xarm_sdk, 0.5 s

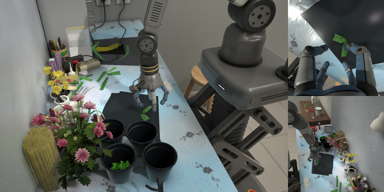R 320 -26 53, -5 9 -99, -16 -98 -8, 55, tips 0 -34 123, 34 0 123, 0 34 123, -34 0 123. Camera 563 639 628, -24 -76 -61, -95 31 0
arm.set_servo_cartesian([319.8, -25.5, 52.6, -175.6, 3.7, -9.1])
arm.set_gripper_position(371)
arm.move_thumb(0.0, -34.2, 123.2)
arm.move_index(34.2, 0.0, 123.0)
arm.move_middle(0.0, 34.3, 123.5)
arm.move_ring(-34.3, 0.0, 123.2)

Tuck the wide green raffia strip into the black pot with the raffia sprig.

arm.set_servo_cartesian([319.3, -25.7, 42.7, -175.7, 3.6, -9.4])
arm.set_gripper_position(372)
arm.move_thumb(0.0, -34.3, 123.2)
arm.move_index(34.3, 0.0, 122.9)
arm.move_middle(0.0, 34.4, 123.4)
arm.move_ring(-34.4, 0.0, 123.1)
